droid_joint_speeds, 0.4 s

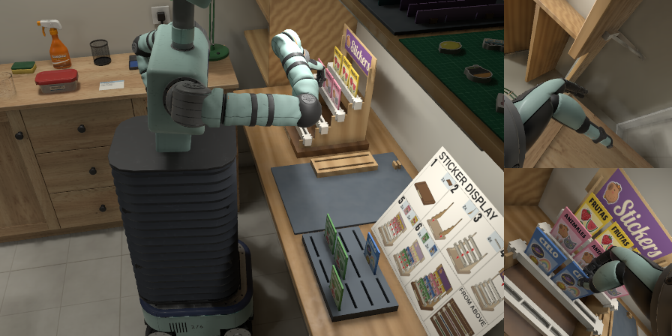R joints 88 19 -60 105 84 -121 121, 447 103 1044, 7 4 -100, 97 23 8, 1, tips 13 33 104, 17 47 106, 4 45 105. L joints -45 51 -49 112 -57 -99 169, 66 377 729, 47 33 -82, -67 -48 -57, 81, tips 13 10 103, 18 -89 104, 3 -90 105. Torso joints 252. Base. Camera 172 -1349 1844, 4 79 -62, 100 -5 -1

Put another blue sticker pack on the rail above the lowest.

[-0.03, -0.01, -0.03, 0.00, -0.05, 0.03, -0.01, 1.00, 0.000, 0.000, 0.000, 0.000, 0.000, 0.000, 0.000, 0.000, 0.000, 0.00, 0.00, 0.00, 0.00, 0.00, 0.00, 0.00, 0.00, 0.000, 0.000, 0.000, 0.000, 0.000, 0.000, 0.000, 0.000, 0.000, 0.000, 0.000, 0.000, 0.000]
